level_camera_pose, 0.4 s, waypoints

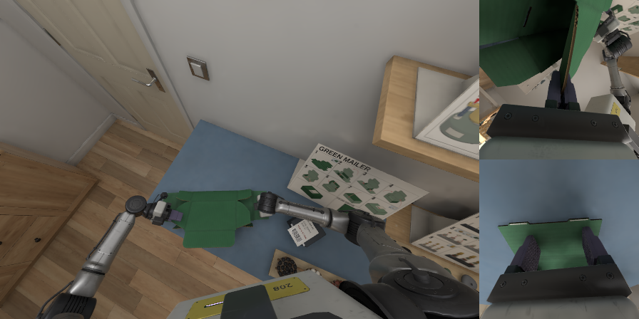R 113 837 69, -1 100 0, 13 0 -99, 70. L -266 744 17, 88 42 -23, 48 -76 44, 3. Base. Head -12 69. Camera 852, 0 93 36, 100 0 0
R528709267499600500513500401070 L434686254588542477548424544003 B500500500 E500500

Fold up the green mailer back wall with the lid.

R529712267500600500514500401070 L433676267594521472535450579000
